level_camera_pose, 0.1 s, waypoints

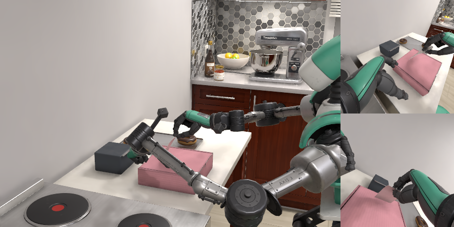R 29 515 1379, -63 74 24, -66 -67 35, 0, tips 15 40 123, 23 50 124, 6 53 123, -10 43 56, -22 42 51. L -42 536 1207, 49 77 41, 64 0 -77, 90, tips 15 6 125, 24 -100 126, 6 -99 126, -10 -40 66, -22 -39 59. Base. Camera 681, 0 30 95, 100 0 0
R507629595437574524434433535000t500500500i500500500m500500500r500500500l500500500 L489634552549577541564500423090t500500500i500500500m500500500r500500500l500500500 B500500500

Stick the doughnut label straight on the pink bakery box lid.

R507629595438574524434433535000t501508497i499494498m500496498r500499501l501498502 Li500500501l501501500
